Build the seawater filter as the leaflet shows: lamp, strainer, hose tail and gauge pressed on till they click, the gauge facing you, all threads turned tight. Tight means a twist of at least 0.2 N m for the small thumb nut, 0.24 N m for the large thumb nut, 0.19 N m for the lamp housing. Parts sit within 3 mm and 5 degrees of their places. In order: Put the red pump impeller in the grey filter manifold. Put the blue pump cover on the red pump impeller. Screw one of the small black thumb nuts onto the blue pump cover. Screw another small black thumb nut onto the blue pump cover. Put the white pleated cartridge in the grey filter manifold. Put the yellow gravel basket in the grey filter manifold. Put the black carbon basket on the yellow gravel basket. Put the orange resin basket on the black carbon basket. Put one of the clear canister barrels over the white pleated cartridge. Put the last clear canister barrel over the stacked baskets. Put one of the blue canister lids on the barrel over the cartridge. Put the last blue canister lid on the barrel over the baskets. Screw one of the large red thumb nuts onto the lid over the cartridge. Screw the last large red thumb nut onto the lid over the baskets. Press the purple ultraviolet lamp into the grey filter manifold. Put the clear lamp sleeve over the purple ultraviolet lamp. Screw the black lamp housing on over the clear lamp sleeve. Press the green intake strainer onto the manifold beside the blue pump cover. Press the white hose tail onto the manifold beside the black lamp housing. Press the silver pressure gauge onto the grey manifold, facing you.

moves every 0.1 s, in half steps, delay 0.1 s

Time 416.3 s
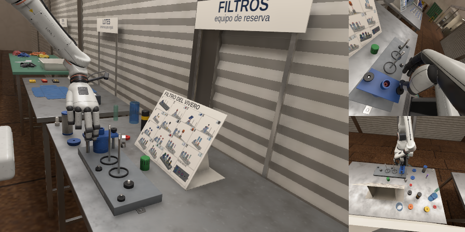C517 R426595476500600500547500412026t525546675i534593678m509593678r486557594l470556584e361463441

R473500521t494493501
R485500529t496490502
R499500531t500489502
R511500528t503489502
R518500524t506489503
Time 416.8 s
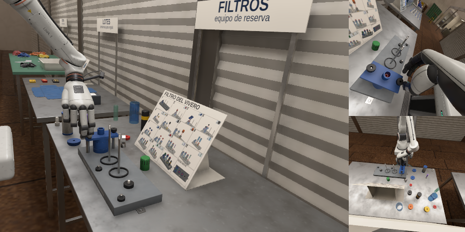C517 R422595481500600499547499412028t513544675i534593678m509593678r486557594l470556584e360463443

R524500517t510491503
R530500511t513496502
R530500498t509503500
R524500488t505505499
R517498476t502506499
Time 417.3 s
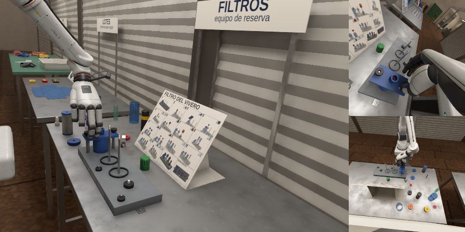C517 R428595484500600499547500412039t524533678i534593678m509593678r486557594l470556584e364464446

R509498469t500506499
R497498468t497506499
R482500470t496505499
R469500479t493503499
R460500488t489502500
